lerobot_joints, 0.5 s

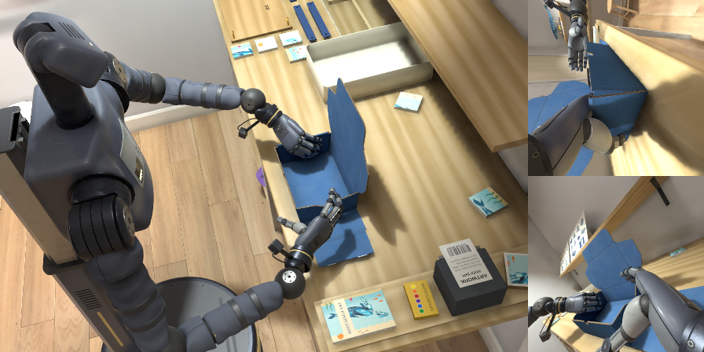R joints 2 20 -19 94 114 -38 -24, 482 -34 881, -3 99 -16, 95 8 29, 96, tips 15 -29 113, 21 122 114, 4 122 115, -12 123 111, -28 118 92. L joints 13 44 -30 100 70 -34 -91, 557 211 808, 74 0 -67, -2 100 -2, 12, tips 13 -29 124, 21 -56 124, 4 -56 126, -13 -56 121, -28 -54 109. Torso joints 702. Base. Camera 350 -924 2030, 3 66 -75, 97 -19 -13
{"right_j1.pos": 1.8, "right_j2.pos": 19.9, "right_j3.pos": -18.9, "right_j4.pos": 94.2, "right_j5.pos": 114.3, "right_j6.pos": -37.7, "right_j7.pos": -23.7, "right_grip.pos": 100, "right_thumb_x.pos": 14.8, "right_thumb_y.pos": -28.8, "right_thumb_z.pos": 113.5, "right_index_x.pos": 20.7, "right_index_y.pos": 122.1, "right_index_z.pos": 114.0, "right_middle_x.pos": 3.8, "right_middle_y.pos": 122.0, "right_middle_z.pos": 114.9, "right_ring_x.pos": -12.2, "right_ring_y.pos": 123.2, "right_ring_z.pos": 111.4, "right_little_x.pos": -28.3, "right_little_y.pos": 117.6, "right_little_z.pos": 91.8, "left_j1.pos": 12.9, "left_j2.pos": 44.4, "left_j3.pos": -29.9, "left_j4.pos": 100.0, "left_j5.pos": 70.2, "left_j6.pos": -34.2, "left_j7.pos": -90.7, "left_grip.pos": 13, "left_thumb_x.pos": 13.3, "left_thumb_y.pos": -28.6, "left_thumb_z.pos": 124.4, "left_index_x.pos": 21.5, "left_index_y.pos": -56.4, "left_index_z.pos": 124.3, "left_middle_x.pos": 4.4, "left_middle_y.pos": -55.7, "left_middle_z.pos": 126.0, "left_ring_x.pos": -12.6, "left_ring_y.pos": -56.0, "left_ring_z.pos": 121.0, "left_little_x.pos": -27.6, "left_little_y.pos": -54.1, "left_little_z.pos": 109.2, "t1.pos": 702.1, "forward.pos": 0.0, "left.pos": 0.0, "turn_left.pos": 0.0}

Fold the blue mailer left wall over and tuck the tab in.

{"right_j1.pos": 2.0, "right_j2.pos": 19.9, "right_j3.pos": -19.0, "right_j4.pos": 94.0, "right_j5.pos": 114.2, "right_j6.pos": -37.7, "right_j7.pos": -23.6, "right_grip.pos": 100, "right_thumb_x.pos": 14.9, "right_thumb_y.pos": -29.0, "right_thumb_z.pos": 113.0, "right_index_x.pos": 20.6, "right_index_y.pos": 121.4, "right_index_z.pos": 114.7, "right_middle_x.pos": 3.7, "right_middle_y.pos": 122.0, "right_middle_z.pos": 114.8, "right_ring_x.pos": -12.3, "right_ring_y.pos": 123.2, "right_ring_z.pos": 110.9, "right_little_x.pos": -28.5, "right_little_y.pos": 118.7, "right_little_z.pos": 91.3, "left_j1.pos": 12.6, "left_j2.pos": 44.1, "left_j3.pos": -30.2, "left_j4.pos": 98.4, "left_j5.pos": 72.1, "left_j6.pos": -32.8, "left_j7.pos": -93.7, "left_grip.pos": 13, "left_thumb_x.pos": 13.2, "left_thumb_y.pos": -29.3, "left_thumb_z.pos": 124.1, "left_index_x.pos": 21.4, "left_index_y.pos": -56.1, "left_index_z.pos": 124.1, "left_middle_x.pos": 4.4, "left_middle_y.pos": -55.8, "left_middle_z.pos": 125.8, "left_ring_x.pos": -12.6, "left_ring_y.pos": -56.4, "left_ring_z.pos": 121.0, "left_little_x.pos": -27.1, "left_little_y.pos": -55.4, "left_little_z.pos": 109.3, "t1.pos": 701.8, "forward.pos": 0.0, "left.pos": 0.0, "turn_left.pos": 0.0}
